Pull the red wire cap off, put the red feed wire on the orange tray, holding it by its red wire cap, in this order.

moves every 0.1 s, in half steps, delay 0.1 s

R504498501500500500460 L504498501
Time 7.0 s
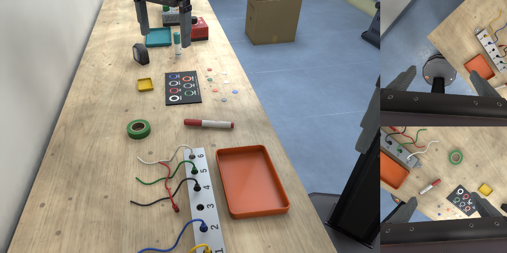C540 R484563404500600500422500563110e534486458 L554549293500600500422500563110e629477296

R505508485498494500460e493494487
R506522460496484501460e488482472
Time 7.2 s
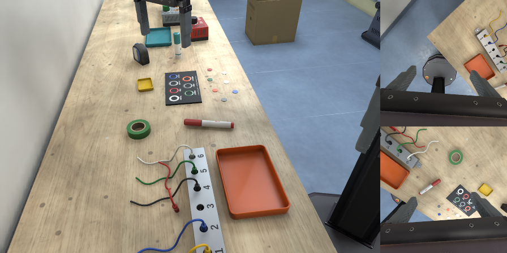C540 R484563404500600500422500562110e534486458 L554549293500600500422500563110e629477296

R507534435496476501500e476486460 L504500499
R506544417495468503460e463504457
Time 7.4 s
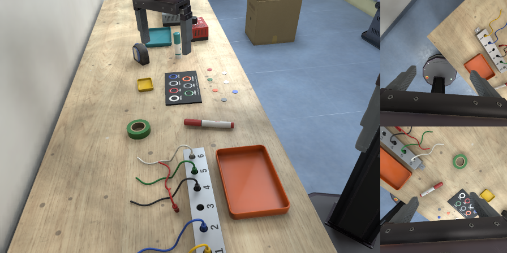C540 R485566398500600499417501556098e533484456 L554549294500600500422500563110e629477296

R506550409493466504460e458512453
R508550409490466502460
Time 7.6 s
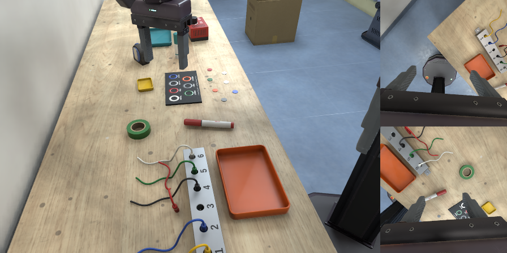C540 R485572388500600497411501545069e529484451 L554549293500600500422500563110e629477296

R508550411490464502469
R508550409490464502500
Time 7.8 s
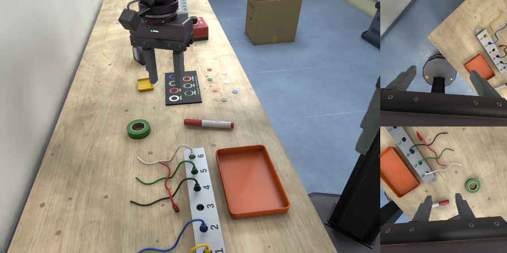C540 R485578378500600494405502532040e525485445 L554549293500600500422500563110e629477296

R508548409491464504500
R508548409491464504500
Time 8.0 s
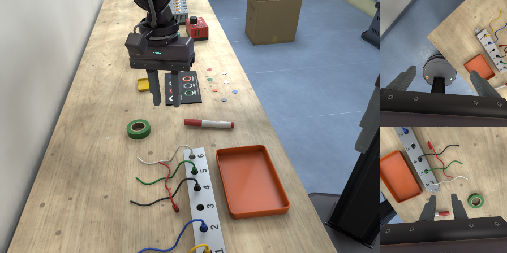C540 R486584368501600491402502519031e521485437 L554549294500600500422500563110e629477296

R506548407492466502500
R506550407492466502500
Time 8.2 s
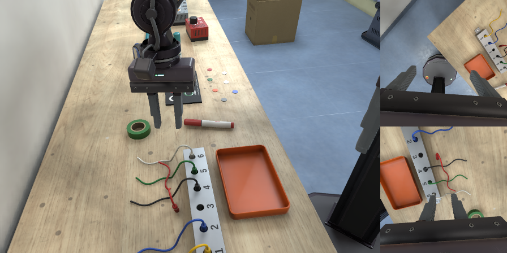C540 R486589357501599488400502505031e518485429 L554549293500600500422500563110e629477296

R507554413490466502500
R509556423490470502500
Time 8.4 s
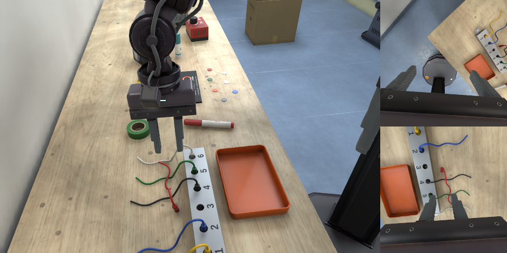C540 R487596347503599486400502492031e515486418 L554549293500600500422500563110e629477296

R507556445495482503500
R504552471
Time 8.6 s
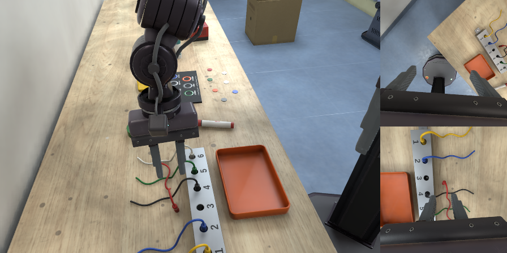C540 R488602339504599484402501482031e514489410 L554549293500600500422500563110e629477296

R503534487498498502500
R504512497
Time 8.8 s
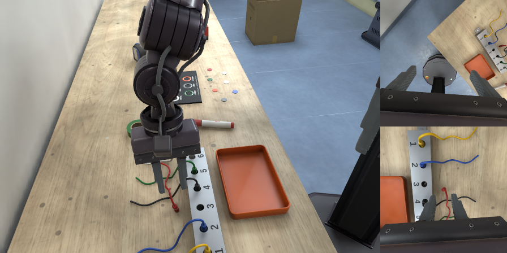C540 R488608337504599484402500481031e513493405 L554549293500600500422500563110e629477296

R502500502498500500500
hold
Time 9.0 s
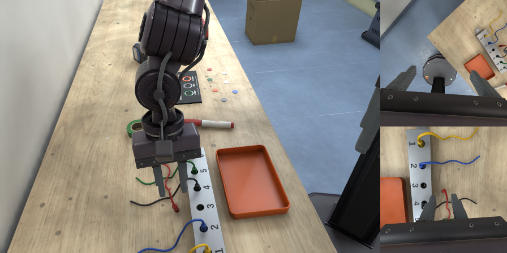C540 R488609336503599483402500480031e512494404 L554549293500600500422500563110e629477296

hold
hold
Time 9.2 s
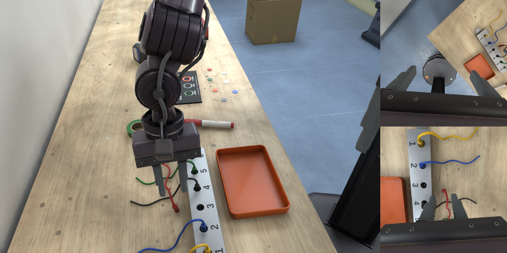C540 R488609337504598483402500480031e512494404 L554549293500600500422500563110e629477296

hold
R504494499
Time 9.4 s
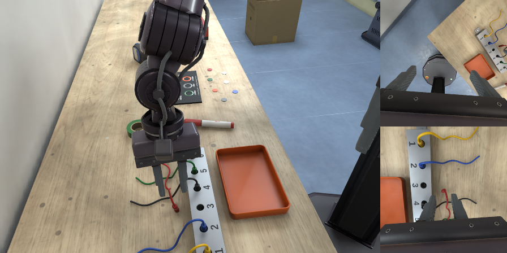C540 R488609336504598483402500480031e512494404 L554549293500600500422500563110e629477296

hold
hold
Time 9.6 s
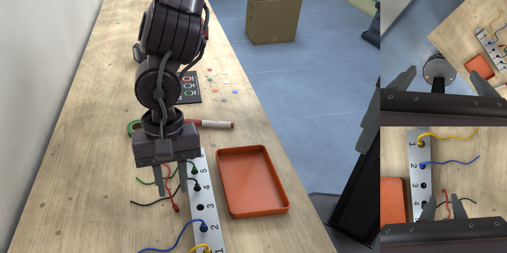C540 R488609336504598483402500480031e512494404 L554549293500600500422500563110e629477296

hold
R504516497
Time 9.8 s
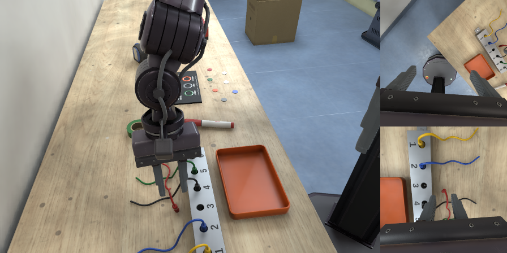C540 R488609336504598483402500480031e512494404 L554549293500600500422500563110e629477296

R503534495
R503540493
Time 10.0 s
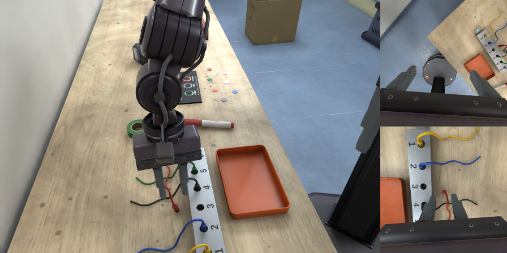C540 R488611336504598483402500480031e512494404 L554549293500600500422500563110e629477296

R505538493
R505530495
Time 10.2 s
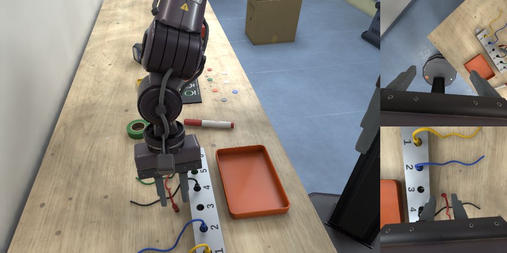C540 R488616335504598483402500480031e512497401 L554549293500600500422500563110e629477296

R504522497
R504512499e502508479
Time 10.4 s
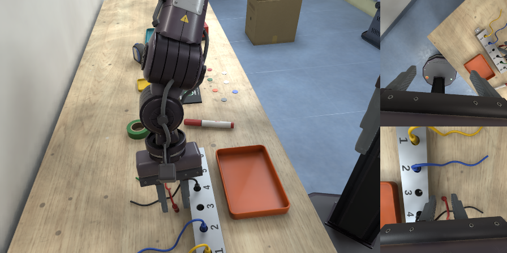C540 R488619334504598483402500480031e511499399 L554549293500600500422500563110e629477296

R502504500e504500481
R502500500
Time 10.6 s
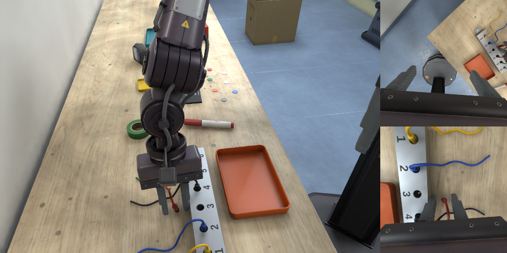C540 R488621334504598483402500480031e511500398 L554549293500600500422500563110e629477296

hold
hold
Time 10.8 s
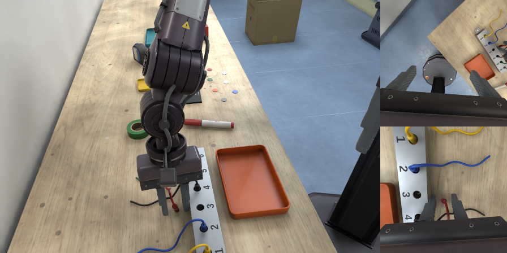C540 R488621334504598483402500480031e512500397 L554549293500600500422500563110e629477296

R502498502500500500470
hold
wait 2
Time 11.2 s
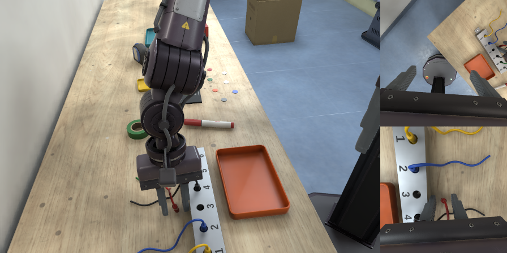C540 R488621334504598483402500480031e511500397 L554549293500600500422500563110e629477296

hold
hold
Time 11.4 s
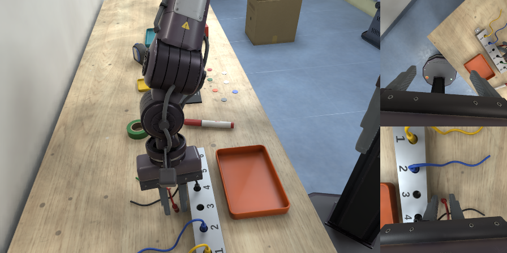C540 R488621334504598483402500480015e511500397 L554549293500600500422500563110e629477296

hold
hold
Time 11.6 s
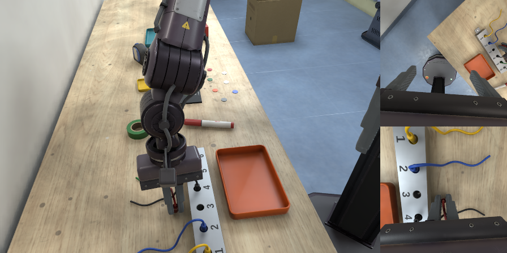C540 R488621334504598483402500480009e512500397 L554549293500600500422500563110e629477296

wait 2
R503472504
R504442507
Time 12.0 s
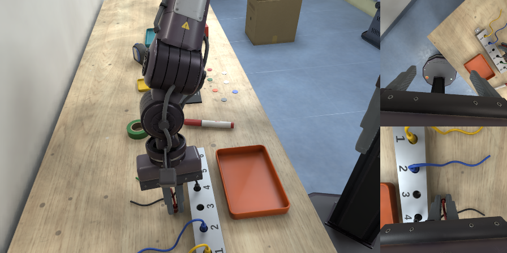C540 R488621334504598483402500480009e512500397 L554549293500600500422500563110e629477296

R502420508
R505408505
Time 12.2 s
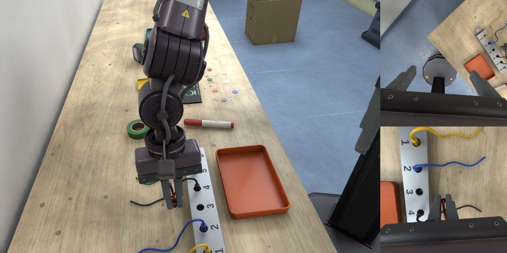C540 R488615335504598483402500480009e512496400 L553549293500600500422500563110e629477296

R513404503
R527410505
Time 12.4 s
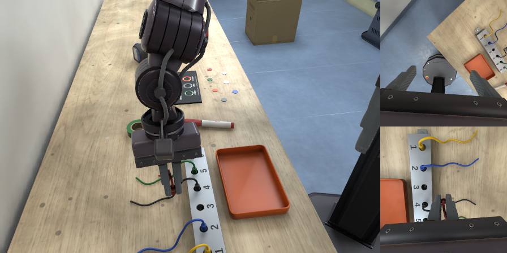C540 R488605335503598482402500480009e514490404 L554549293500600500422500563110e629477296

R555430507502506498500
R580454510503514495500
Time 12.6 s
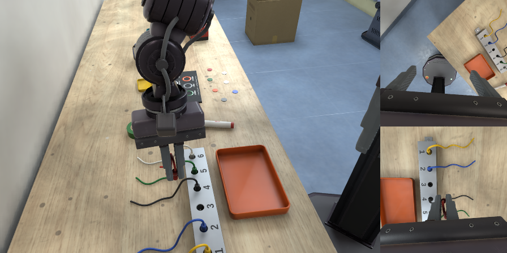C540 R491595336503598482402500480009e516485408 L554549293500600500422500563110e629477296

R593478514503516493500
R599492515501516494500
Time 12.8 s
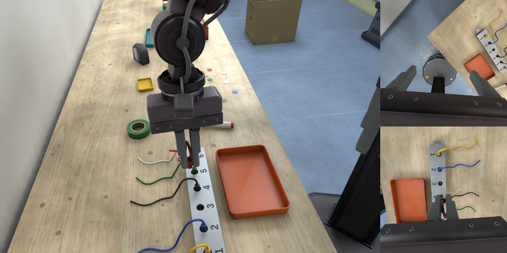C540 R499590337504598483401502486009e517482412 L554549293500600500422500563110e629477296

R601500514501516494500
R598504513503516493500
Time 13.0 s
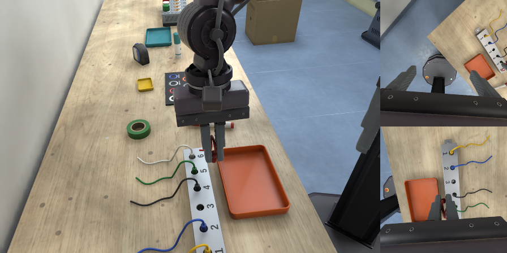C540 R510589338505598483400504492009e518482416 L554549293500600500422500563110e629477296

R588516513501512496500
R573530510501508496500
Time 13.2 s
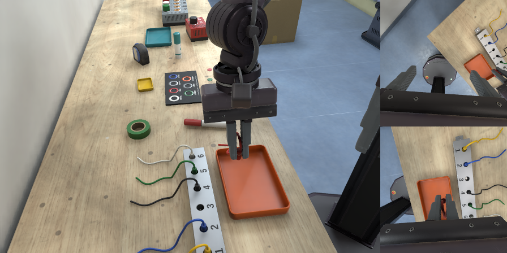C540 R521589340506598483400506498009e518482417 L554549293500600500422500563110e629477296

R544542505
R515544501500502500500
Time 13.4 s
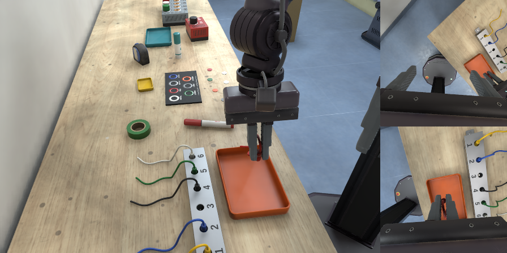C540 R529593341507598484400508502009e517483415 L554549293500600500422500563110e629477296

R502526502
hold
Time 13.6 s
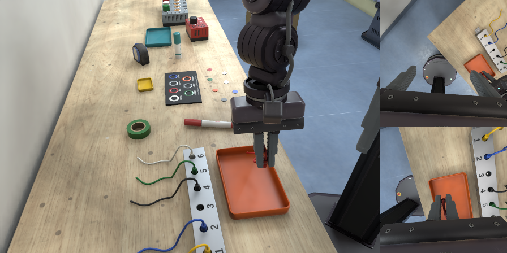C540 R531598341507598484400508503009e516485413 L554549293500600500422500563110e629477296

hold
hold
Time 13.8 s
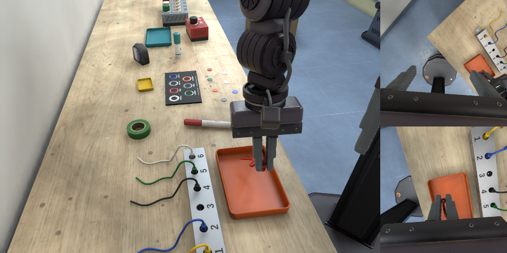C540 R530599341507598484400508503009e516485412 L553549293500600500422500563110e629477296

hold
hold
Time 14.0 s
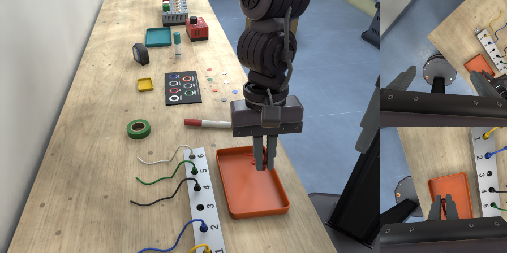C540 R531599341507598483400508503009e516485412 L554549294500600500422500563110e629477296

R502500500
hold
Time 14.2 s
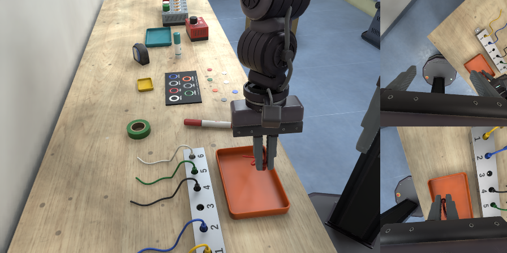C540 R531599341507598483400508503009e516485412 L554549293500600500422500563110e629477296

hold
hold
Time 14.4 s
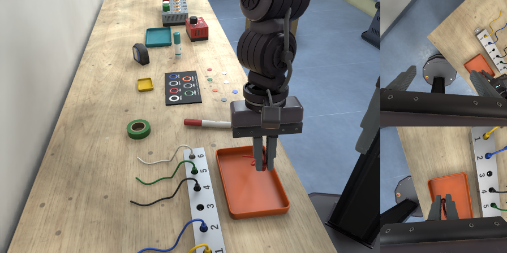C540 R531599341507598484400508503009e516485412 L554549293500600500422500563110e629477296

hold
hold
R512522508
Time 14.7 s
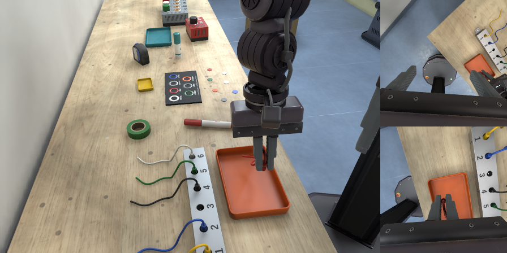C540 R531599341507598484400508503009e516485412 L554549293500600500422500563110e629477296

R520548510
R517558494
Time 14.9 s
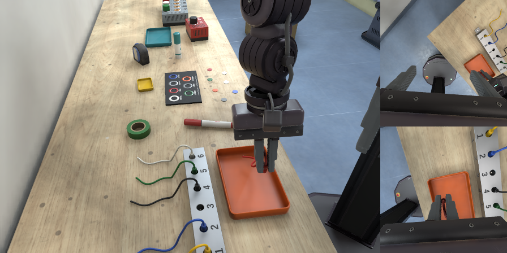C540 R532603342507598484400508503009e515486412 L554549293500600500422500563110e629477296

R509558476
R505552473
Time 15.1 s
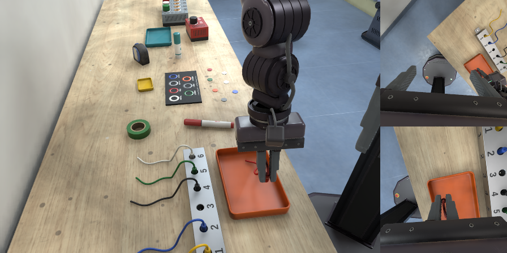C540 R533610341507598484400508503009e514489407 L554549294500600500422500563110e629477296

R502544479
R502532489
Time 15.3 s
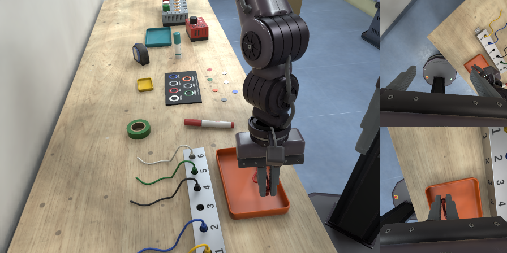C540 R533616337507598484400508503009e513493401 L554549293500600500422500563110e629477296

R502522500
R502510502
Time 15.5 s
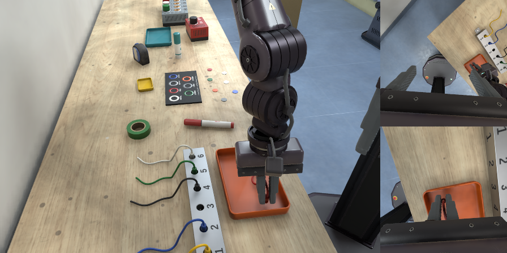C540 R533619336507598484400508503009e513495398 L554549293500600500422500563110e629477296

R502502502
hold
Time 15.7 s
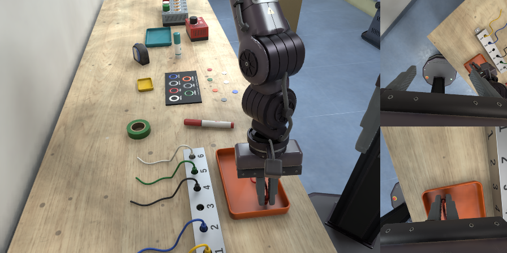C540 R533620337507598483400508503009e513496397 L554549294500600500422500563110e629477296

hold
R502498500500500500523
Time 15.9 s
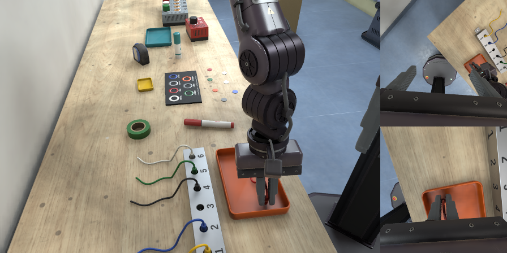C540 R533620337507598483400508503009e513496397 L554549293500600500422500563110e629477296

hold
hold
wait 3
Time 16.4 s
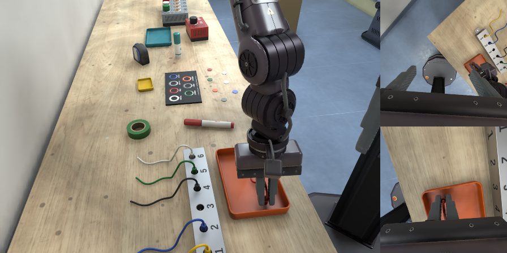C540 R533620337507598483400508503009e513496397 L554549293500600500422500563110e629477296

hold
hold
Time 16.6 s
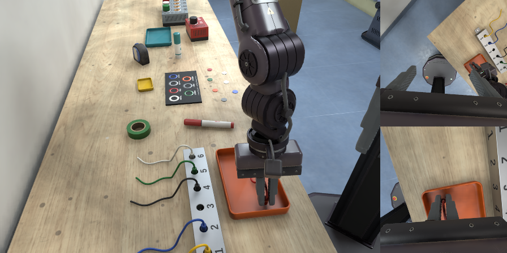C540 R533620337507598483400508503013e513496397 L554549293500600500422500563110e629477296

hold
hold
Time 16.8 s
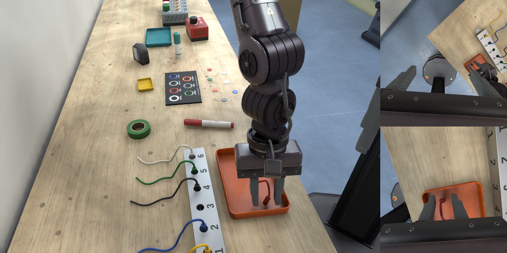C540 R533620337507598483400508503032e513496397 L554549293500600500422500563110e629477296

R504494501
R503476504
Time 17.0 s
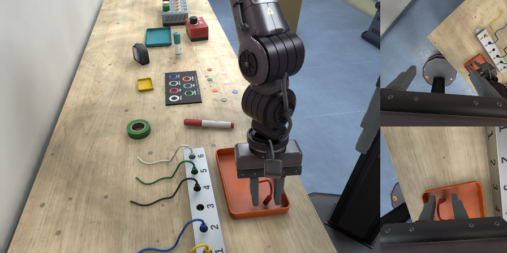C540 R533620337507598483400508503032e513496397 L554549293500600500422500563110e629477296

R501454504
R499434506
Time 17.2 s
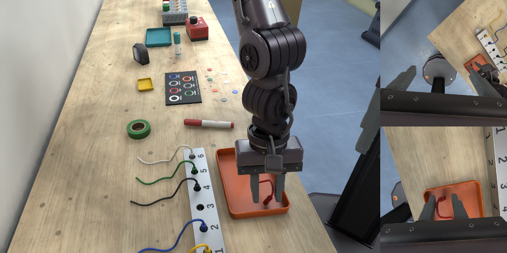C540 R533616337507598483400508503032e513495399 L554549293500600500422500563110e629477296

R499422506
R499424506
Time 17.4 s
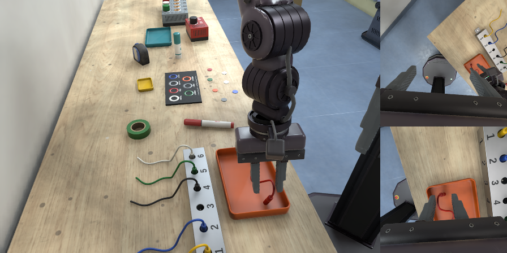C540 R533609338507598483400508503032e514491403 L554549293500600500422500563110e629477296

R501436506
R503464504
